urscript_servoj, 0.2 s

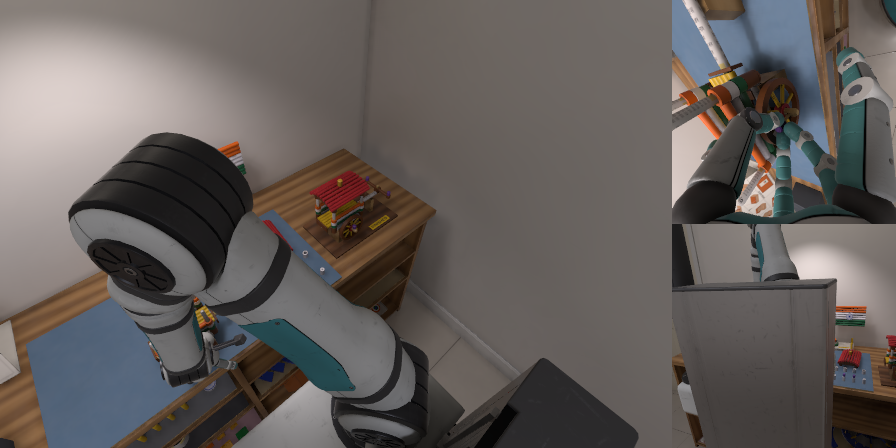R joints -38 27 140 56 -20 -129, 441 205 102, 49 2 -87, -29 94 -14, 6, tips 0 -13 147, 90 -29 145, 5 5 145, -7 9 147, -90 -29 145. Torso joints 742. Base. Camera 2 137 887, 51 -43 -74, -65 -76 0
servoj([-0.6586, 0.4704, 2.4423, 0.9724, -0.3522, -2.2565])
rq_move(246)
set_thumb([0.000, -0.013, 0.147])
set_index([0.090, -0.029, 0.145])
set_middle([0.005, 0.005, 0.145])
set_ring([-0.007, 0.009, 0.147])
set_little([-0.090, -0.029, 0.145])
set_torso([0.742])
set_base([0.000, 0.000, 0.0000])

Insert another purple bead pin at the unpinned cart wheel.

servoj([-0.6589, 0.4872, 2.4377, 0.9461, -0.3592, -2.2281])
rq_move(255)
set_thumb([0.000, -0.008, 0.145])
set_middle([0.002, 0.003, 0.144])
set_ring([-0.003, 0.003, 0.143])
set_little([-0.089, -0.029, 0.145])
